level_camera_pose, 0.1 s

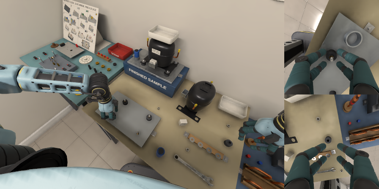R 415 459 124, -1 100 0, 65 0 -76, 26, tips 19 -21 131, 19 21 131, -19 21 131, -19 -21 131. L -157 536 275, 0 100 0, 11 0 99, 25, tips 19 20 131, 19 -21 131, -19 -21 131, -19 20 131. Base. Camera 1379, 0 80 59, 100 0 0
R604615281499600500565500424026t500500500i500500500m500500500r500500500 L461634319500600500511500599025t500500500i500500500m500500500r500500500 B500500500

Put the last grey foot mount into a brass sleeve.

R601628284499600500566501425026 L455622319500600500525500597023t500501500i500501500m500499500
